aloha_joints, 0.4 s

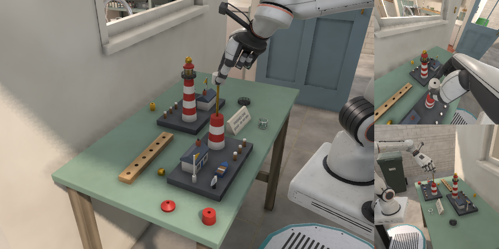R joints -45 -23 121 -69 85 97, 461 178 293, 36 23 -90, 54 -84 0, 20, tips 22 38 176, 21 95 178, 9 64 89, -14 61 79, -31 59 72. Torso joints 410. Base. Camera -68 939 666, 57 -64 -51, -76 -65 -2
[-0.784, -0.398, 2.115, -1.201, 1.491, 1.686, 0.15, 0.022, 0.038, 0.176, 0.021, 0.095, 0.178, 0.009, 0.064, 0.089, -0.014, 0.061, 0.079, -0.031, 0.059, 0.072, 0.410, 0.000, 0.000, 0.000]

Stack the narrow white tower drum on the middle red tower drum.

[-0.783, -0.394, 2.161, -1.195, 1.444, 1.740, 0.04, 0.023, 0.051, 0.173, 0.024, 0.082, 0.175, 0.009, 0.064, 0.089, -0.014, 0.062, 0.079, -0.030, 0.059, 0.073, 0.410, 0.000, 0.000, 0.000]
